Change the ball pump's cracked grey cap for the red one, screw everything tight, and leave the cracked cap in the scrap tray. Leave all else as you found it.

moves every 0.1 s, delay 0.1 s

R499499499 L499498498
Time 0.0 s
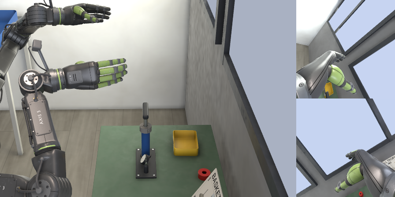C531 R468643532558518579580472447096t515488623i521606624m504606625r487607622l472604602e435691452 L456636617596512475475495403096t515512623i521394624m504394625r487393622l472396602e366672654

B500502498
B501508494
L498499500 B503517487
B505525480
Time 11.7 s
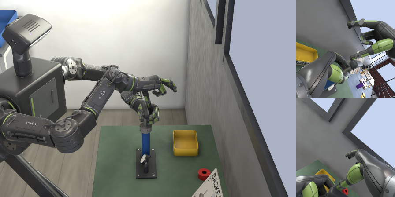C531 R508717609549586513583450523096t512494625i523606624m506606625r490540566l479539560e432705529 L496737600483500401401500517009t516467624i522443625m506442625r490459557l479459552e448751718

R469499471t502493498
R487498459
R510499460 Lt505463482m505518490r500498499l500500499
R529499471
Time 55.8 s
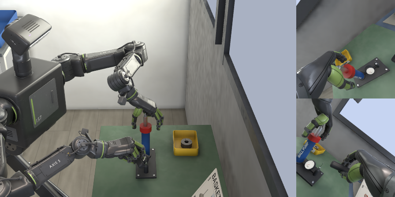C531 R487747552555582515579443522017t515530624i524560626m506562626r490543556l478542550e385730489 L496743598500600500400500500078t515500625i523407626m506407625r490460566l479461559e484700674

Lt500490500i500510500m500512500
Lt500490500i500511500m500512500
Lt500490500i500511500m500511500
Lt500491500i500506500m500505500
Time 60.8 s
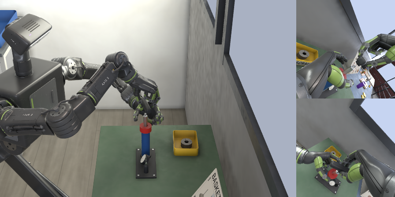C531 R496718598501600500599499517017t515529624i524560626m506562625r490543556l478542550e431692532 L496737600483500401401500517063t515492625i524415626m507414626r490460566l479461559e449749719

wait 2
L499499498
R498499499 L499499497
hold
R498499499500500501500
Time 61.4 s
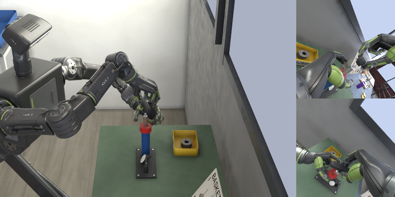C531 R496718598501600500599499517017t515529624i524560626m506562625r490543556l478542550e431692532 L496737600483500401401500517063t515492625i524415626m507414626r490460566l479461559e449749719

hold
Rt502522493 Lt500498500m500503500
R498499500t504534486i496482492m499486493l500500501 L498498500t500489500i500510500m500512500
R498501499t505538483i496480491m499484492 Lm500512500
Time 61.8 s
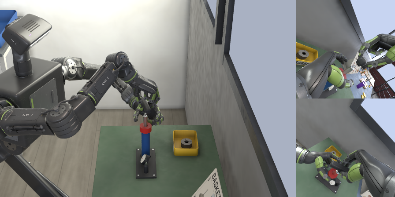C531 R496718598500600500599500517017t515529624i524560626m506562625r490543556l478542550e431692532 L496737600483500401401500517062t515492625i524415626m507415626r490460566l479461559e449749719

R498504498i496478491m499483492 L498499499t500489500i500511500m500513500
R498506498t506538482 Lt500490500i500514500m500513500
R498506499i494480491l501500500 Lt500490500i500514500m500513500
R498505500t506537484i493483492 Lt500489499i499514499
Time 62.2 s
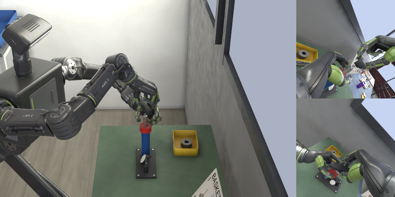C531 R495720597500600500599500517016t514529625i527558625m507562625r490543556l478542551e431693531 L496737600483500401401500517033t515478625i524429626m507432626r490460566l479461559e449749719

R498504500t506533486m499485493 Lt500488499m500506499
R499503499t506531487m499486494 Lt500494498i499505498m500504498
R499501499t506531488i497482493 Lt502484494i498510496m499510495r500500498l500499498
Rt506530488i497483493 Lt503471487i497516493m499516492r500500497l501500497
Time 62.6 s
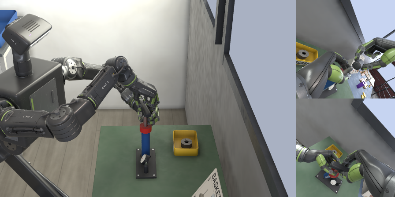C531 R495723597500600500599500517016t514530624i524559626m507562625r490543556l478542551e431694530 L496737600483500401401500517013t515469624i524441626m507440625r490460566l479461559e449749719

Rm499487494 Lt504467484i497518492m499518491l501499497
Rt505529489 Lt504466484i497519492m498518491r500500497l501499498
R498500499t504527490i498484494m500489495 Lm495518491r500500497l501499498
R498500499501500499500t501512497i499493498m500495498 Ll500500498
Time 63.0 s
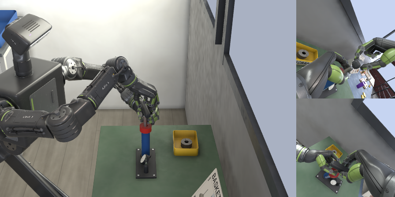C531 R495723597500600500599500517016t515529625i523560626m505561625r490543556l478542551e431694530 L496737599483500401401500517009t516467623i524443625m510442625r490460562l479460556e449750719

R498499499501499497500t500499500i499500500m500501500 Lt504466483r500500497l500500498
R497497500502498491500t500498500i499503500m500503500
R496495500504497483500t500496500i499504500m500504500 Lm495518490r500499497l500499498
R495491501505496477500t500489499i500514499m500512500r500498502l500499501
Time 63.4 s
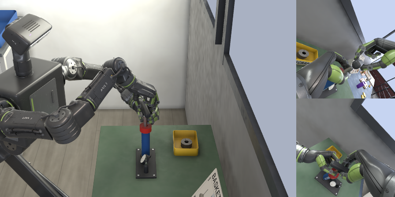C531 R495723597506600502598494518021t515527625i523562626m506563626r490543556l478542551e430695528 L496737600483500401401500517009t516467623i524443625m510442625r490460559l479460553e449749719

R495489501505496475500t500477499i500524499m500522500r500499504l500500503e489511478
R496490504505496477500t500471500i500531500m500531500r500499503l500499504e491510483 Lt505466483r499499499l500499499
R497492507505496482500t500472499i500530499m500530500r500499506l501497504
R503494515503498489500r500499505l501498505
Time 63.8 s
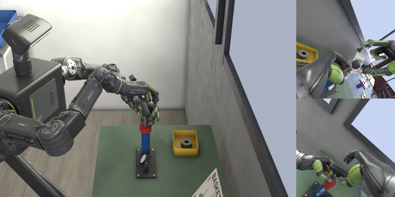C531 R495719599539591510589459522067t515505625i523587626m506587626r490542560l478541554e425700518 L496737600483500401401500517009t515467623i524443625m504442625r490459557l478459551e449749719

R511497523501499495500r500499505 Lr500499499
R524499524r500500502
R536499518r500500501l500500501
R539499501e509501517
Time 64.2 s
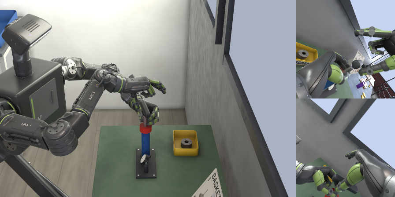C531 R501717607548587513583450523096t515487623i523604625m506606626r490540565l479539559e429702524 L496737600483500401401500517009t515467623i524442625m504442625r490457556l478458551e449749719

R536499480e500501500
R519498463e492501484
R498497455
R476498464t499501500
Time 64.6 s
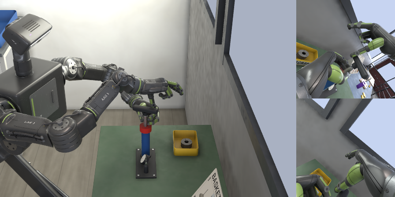C531 R516717602548587513584450523096t516487623i523604625m506606626r490540566l478539559e430703526 L496737600483500401401500517009t515467623i524443625m504442625r490457556l478458551e449750719

R460499481
R458499504t499499500
R465499525e503494505
R484500539e515491523
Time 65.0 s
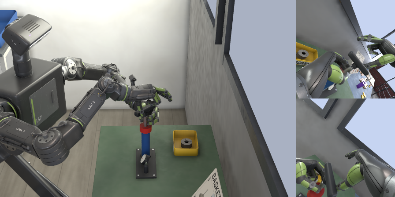C531 R502717593549586513583449523096t514489623i523604625m506606626r490540566l478539559e423704514 L496737599483500401401500517009t515467623i524443625m504442625r490457556l478458551e449749719

R506499543t501499500
R526499530
R539499512t502500500
R538499488 Lt504467484i496520491
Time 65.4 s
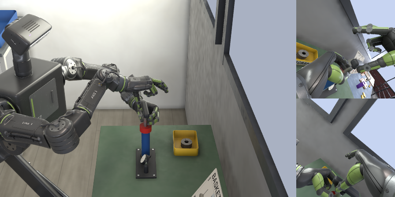C531 R504717609548587513583450523096t514486622i523604625m506606626r490540566l478539559e430702526 L496737600483500401401500517009t515467623i524442625m504442625r490457556l478458551e449750719

R528498469t501502501
R507497458t499502501e487502475
R485498458e479502464
R466498473e479500468 Li489519490
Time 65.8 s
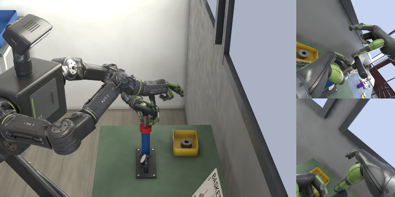C531 R515717599548587513584450523096t517488623i523604625m506606626r490540566l478539559e429703524 L496737599483500401401499517009t516468624i531444625m504443625r490457556l478458551e449749719

R456499493
R461499518
R475499536t500499500
R497500542t501499500
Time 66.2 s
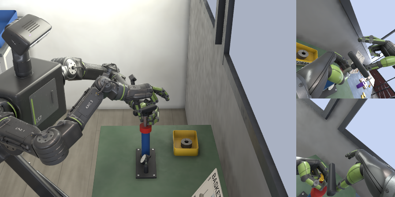C531 R500717594549586513583449523096t514489623i523604625m506606626r490540566l478539559e423703515 L496737599483500401401500517009t514467623i523443625m504442625r490457556l478458551e449749719

R518499538t501499500e521494536
R534499520e516495530
R541498499
R533498476
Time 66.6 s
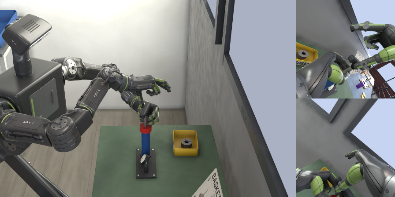C531 R506717609548587513584450523096t515487623i523604625m506606626r490540566l478539559e431701528 L496737600483500402402500517009t514467623i523443625m504442625r490457556l478458551e449750719

R517499460
R494499456
R473499465e478502465
R460499485t499500500
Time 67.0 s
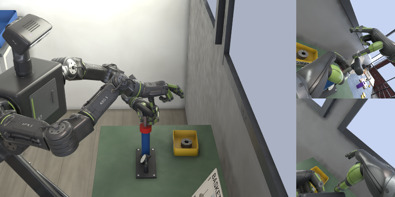C531 R514717596548587513584450523096t516488623i523604625m506606626r490540566l478539559e428704521 L496737599483500402402500517009t514467623i523443625m504443625r490457556l478458551e449749719

R457499507
R469499528
R487499541
R509499541e521492534
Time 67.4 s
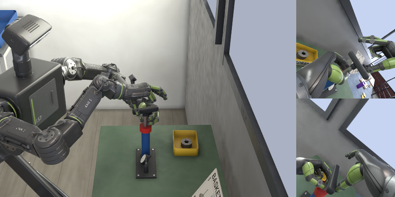C531 R499717597549586513583449523096t514488623i523604625m506606626r490540566l478539559e424703516 L496737599483500401401500517009t514467623i523443625m504442625r490457556l478458551e449749719

R529499530
R538498508
R538499485t501501500
R524498466
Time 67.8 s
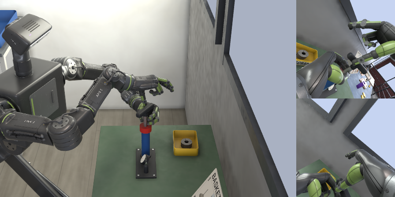C531 R509717609548587513584450523096t515487623i523604625m506606626r490540566l478539559e432702529 L496737600483500401401500517009t514467623i523443625m504442625r490457556l478458551e449749719

R505498456
R482498462e480502466
R464499475e479499469
R458499498t499499500e486498481
